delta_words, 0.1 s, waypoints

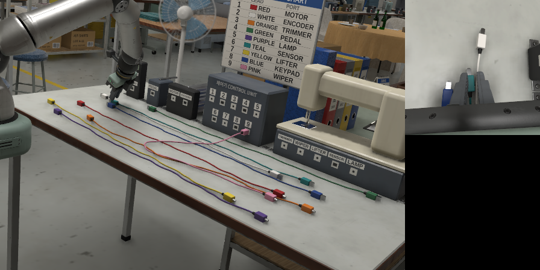R -262 529 1892, -29 84 46, 53 -26 81, 14. Base. Camera 1364, 4 32 95, 99 -14 0

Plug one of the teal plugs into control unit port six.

R left 1 down 4 near 2 tipaway 0
